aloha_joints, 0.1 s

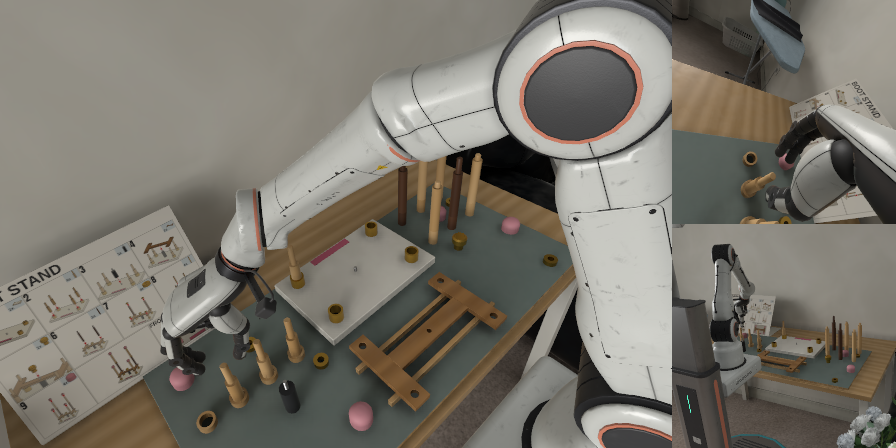R joints -21 17 114 44 34 -92, 551 296 169, 0 0 -100, 48 88 0, 48, tips 21 32 177, 34 101 178, 9 101 177, -14 57 94, -31 55 84. Torso joints 496. Base. Camera 84 351 781, 62 -45 -65, -65 -76 -9
[-0.362, 0.299, 1.992, 0.766, 0.597, -1.609, 0.35, 0.021, 0.032, 0.177, 0.034, 0.101, 0.178, 0.009, 0.101, 0.177, -0.014, 0.057, 0.094, -0.031, 0.055, 0.084, 0.496, 0.000, 0.000, 0.000]

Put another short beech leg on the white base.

[-0.362, 0.313, 1.994, 0.789, 0.586, -1.630, 0.31, 0.021, 0.037, 0.177, 0.034, 0.097, 0.178, 0.009, 0.097, 0.177, -0.014, 0.057, 0.093, -0.030, 0.055, 0.084, 0.495, 0.000, 0.000, 0.000]
